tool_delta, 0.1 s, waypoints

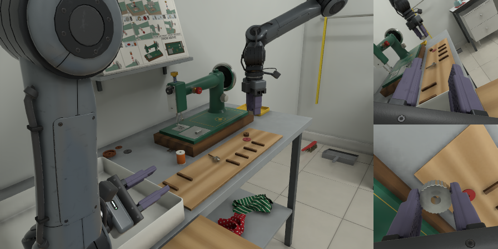R 241 346 995, 0 100 0, 30 0 -96, 40. L -87 303 462, 68 0 74, 53 69 -49, 38. Base. Camera 449, -3 36 93, 100 7 0

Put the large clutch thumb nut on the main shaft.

R499500495500500500494 L500500500500500500500 B500500500
